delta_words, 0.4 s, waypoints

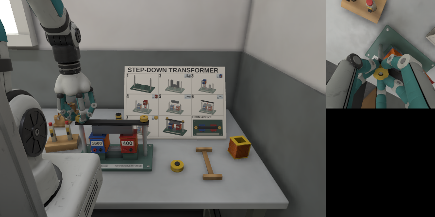R -268 321 600, 0 100 0, 96 -1 -29, 22, tips 0 -17 145, 17 -7 144, -1 20 143, -10 17 146, -9 -16 142. Base. Camera 486, 0 43 90, 100 -1 0

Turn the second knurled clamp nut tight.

R right 1 up 1 near 1 tipaway 0 open 3t500497500i502500500m500502500r498501500l498499500 B500500500
